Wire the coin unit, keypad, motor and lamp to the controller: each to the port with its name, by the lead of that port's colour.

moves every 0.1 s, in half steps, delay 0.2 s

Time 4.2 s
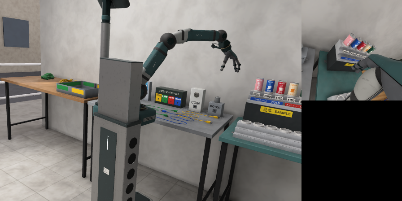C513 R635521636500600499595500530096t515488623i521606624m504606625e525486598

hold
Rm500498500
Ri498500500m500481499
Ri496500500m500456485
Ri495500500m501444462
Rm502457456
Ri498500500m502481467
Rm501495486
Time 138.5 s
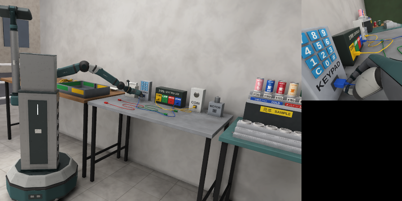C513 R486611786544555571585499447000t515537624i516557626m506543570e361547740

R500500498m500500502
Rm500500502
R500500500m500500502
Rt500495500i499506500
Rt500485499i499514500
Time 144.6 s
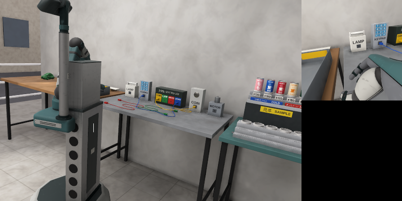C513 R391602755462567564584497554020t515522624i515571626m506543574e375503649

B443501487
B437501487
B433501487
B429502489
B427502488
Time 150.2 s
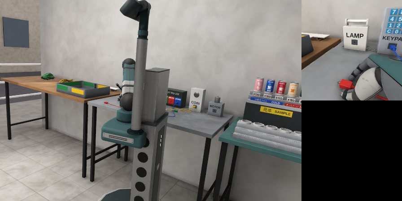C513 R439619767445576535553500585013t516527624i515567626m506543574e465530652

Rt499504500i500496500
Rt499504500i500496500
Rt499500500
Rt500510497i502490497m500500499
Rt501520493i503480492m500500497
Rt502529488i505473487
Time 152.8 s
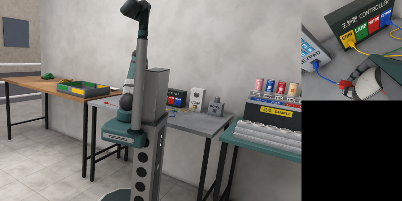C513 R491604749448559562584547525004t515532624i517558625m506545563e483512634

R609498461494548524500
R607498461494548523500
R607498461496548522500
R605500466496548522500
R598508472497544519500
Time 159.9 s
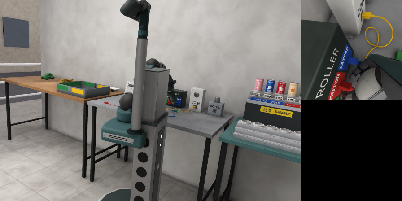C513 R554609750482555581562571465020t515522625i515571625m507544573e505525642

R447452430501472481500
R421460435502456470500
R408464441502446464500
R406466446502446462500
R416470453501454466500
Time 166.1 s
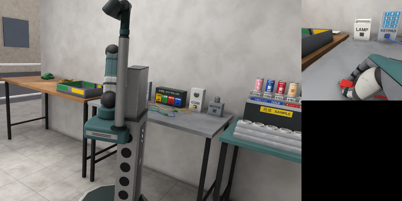C513 R414619729444575535553500585007t516531624i516564626m507544574e438509636

Rt501510497i502487496m500500499
Rt502521492i504478490m500500497
Rt502528488i505473487
R500500498m500500497
R500494500i505473488m500500497
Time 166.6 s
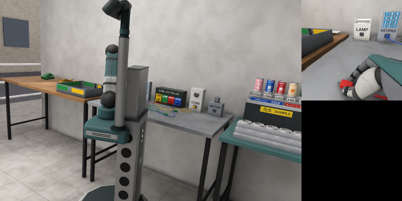C513 R414619729444575535553500585004t516533624i516560625m507544572e438509636

R502482500t502524491i504476490m500500497
R502466500t502517495i503483494m500500497
R505450495498502502500t501512497i502487496m500500497
R513434490497506505500t501512496m500500497
R535434473493514509500m500500497
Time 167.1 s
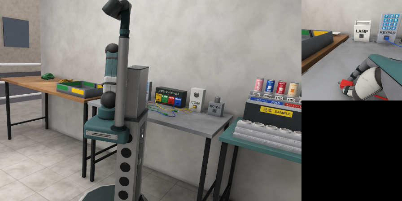C513 R415616729445576535553500585004t516533624i516560626m507544568e439507633

R562450451490524514500m500500497
R573470441486528516500
R565480446488528516500t501516495i503484494m500501498
R545488463491520511500t502518494i504481493
R524496483495510505500t502521492i504478491
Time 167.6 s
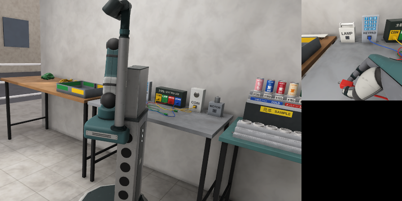C513 R427602719443572539566513574004t516533624i515560626m507544564e443499616

Rt502519493i503480492
Rt501513496i500487495m500500499
hold
Rt502512496
hold
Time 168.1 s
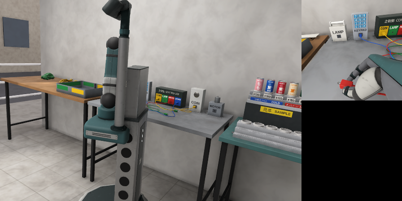C513 R431601716443571541571518569005t515533624i516560626m507545563e445498610

hold
B498500498
B492500489
B482500475
B471501459
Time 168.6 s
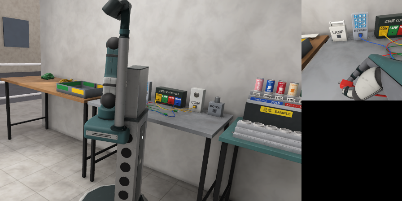C513 R432601716443572541571517568005t516532624i516560625m507545562e445498610

B461502445
R502500500 B454503434
R502500500 B448504427
B444504422
R502498499 B441505420
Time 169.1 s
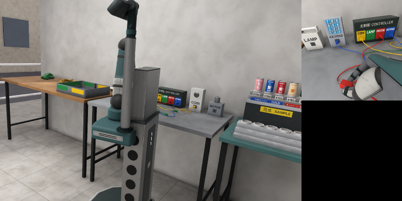C513 R471601714451572549581517556005t516532624i516560625m507545562e463498609

B441505419
B443505421
B447504429
B452504437
B459503447
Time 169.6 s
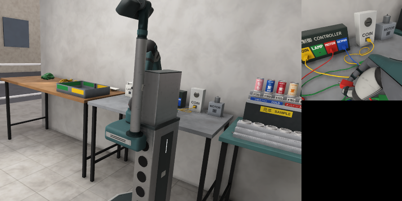C513 R528601699465572560593518533005t516532624i516560625m507545562e497498598

B468502459
R498500501 B479502474
B490501487
R496502501
hold
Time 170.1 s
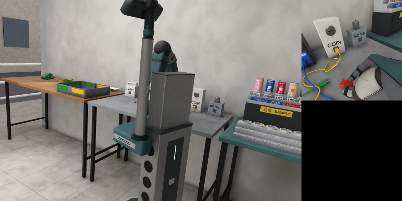C513 R567601680476571566597518516005t516532624i516560625m507545562e517498586

R500500500
hold
hold
hold
R504500499500502500500 B500500500
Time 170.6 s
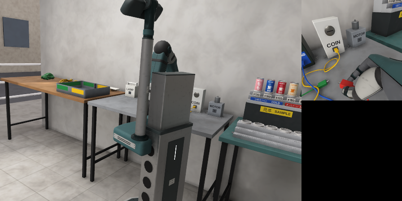C513 R566601680476571566597518516005t516532624i516560625m507545562e517498586

R525500501500510506500
R552502503499520514500
R580502504499530520500
R600502502499538525500
R609502500500540527500t500515495i502486495
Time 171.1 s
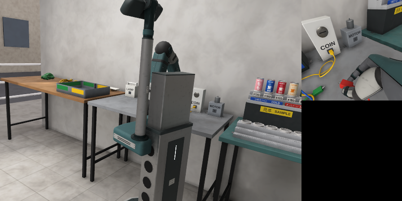C513 R573601680478570568597524507005t516532624i516560625m507545562e519498587

R612502500500540527500t501518494i503483494m500500501
R612502500501540524500t501520493i503481493
R612502500501540524500t502523491i504478491
R609502500500540524500t503525490i505475489
R608504501502538523500t503527489i505473488
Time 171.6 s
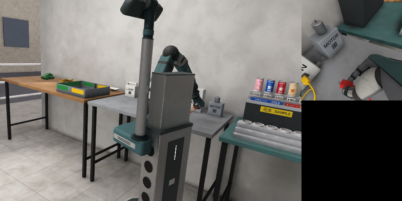C513 R601601682487566574585546475004t516533624i515560625m507545563e531503595

R605508504501536521500
R595512508501532518500
R570524517501520510500
R543534523501508504500
R523534522
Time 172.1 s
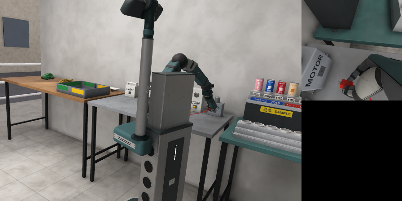C513 R627603684498564577563560451004t516534624i516560626m507545563e546513603

R515526519t503524490i504475489
R507514510t501517494i502482493m500500499
Rt501512496i501487496
Ri502487496
hold
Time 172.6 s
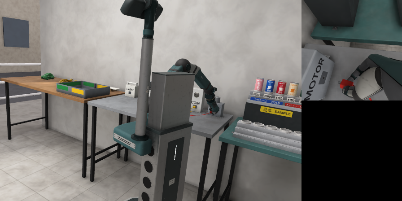C513 R631610689498564577562561451004t516533624i515560625m507545563e552521609

R503498503
R511498512499494496500
R520498522499490493500
R526500528500490492500
R526500528500490492500
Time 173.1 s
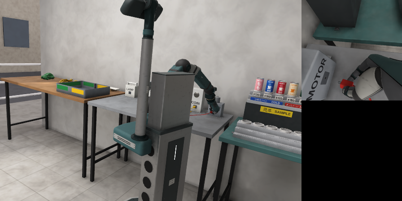C513 R633610690497564577564560452004t516533624i515561626m507545562e553522609

R518498522
R512498516
R505500509501500499500
hold
hold
